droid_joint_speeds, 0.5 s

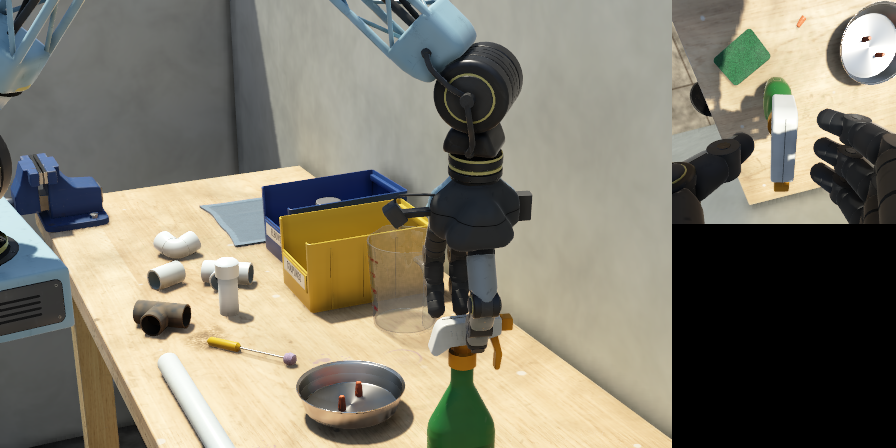R joints 37 30 -7 103 10 49 -117, 556 -417 226, 3 8 -100, 38 92 8, 58, tips 0 -42 175, 30 40 178, 0 40 178, -30 40 178. Torso joints 612. Camera -148 -1385 776, 45 82 -34, 87 -49 -2

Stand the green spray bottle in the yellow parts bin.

[0.01, 0.02, 0.01, 0.01, 0.00, -0.03, -0.01, 0.63, 0.000, 0.003, 0.003, 0.000, -0.004, -0.001, 0.000, -0.005, -0.001, 0.000, -0.003, 0.000, 0.000]
